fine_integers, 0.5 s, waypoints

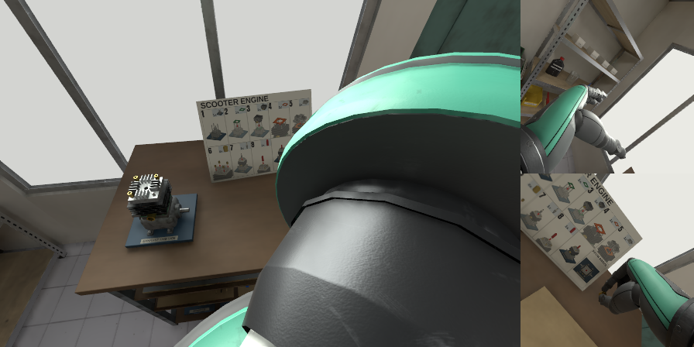R 171 -642 171, 14 -23 -96, 85 -47 23, 0, tips 15 34 124, 16 54 126, 6 45 63, -10 42 56, -22 42 51. L 402 387 520, 63 -77 -9, -78 -61 -14, 96, tips 15 12 123, 21 -106 124, 4 -106 125, -13 -107 122, -28 -104 102. Base. Head -54 48. Camera 47 -64 644, 39 -55 -74, -81 -58 0
17102,-64155,17086,24867,14349,32,18,1513,3440,12429,1635,5431,12585,618,4486,6283,-1039,4210,5613,-2197,4190,5123,40170,38726,51955,17573,-9970,17117,9600,1503,1198,12309,2111,-10565,12424,397,-10619,12530,-1256,-10690,12154,-2813,-10437,10222,0,0,0,-9481,8297

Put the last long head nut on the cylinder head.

28049,-54390,25905,22326,14405,836,0,1601,4611,12038,1816,4333,12182,616,4479,6300,-1060,4233,5602,-2144,4151,5164,40169,38723,51958,17569,-9971,17113,9600,1501,1195,12310,2112,-10563,12425,397,-10616,12531,-1257,-10692,12153,-2814,-10436,10223,3,1,1,-9478,8296
